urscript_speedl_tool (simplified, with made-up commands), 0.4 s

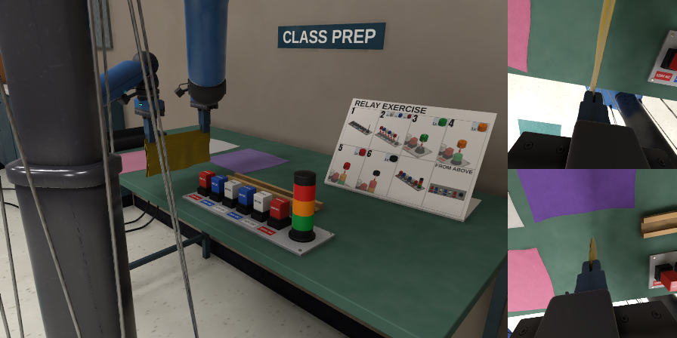R -169 281 1291, 0 100 0, 69 0 -73, 2. L -317 281 1147, 0 100 0, 69 0 -72, 2. Base. Camera 436, 0 31 95, 100 -1 0

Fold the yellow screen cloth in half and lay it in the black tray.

right: speedl(in_tool([0.001, -0.001, -0.003, 0.00, 0.00, 0.00]), a=5)
right: rq_move(252)
left: speedl(in_tool([0.001, 0.000, -0.003, 0.00, 0.00, 0.00]), a=5)
left: rq_move(254)
set_base([0.000, 0.000, 0.000])
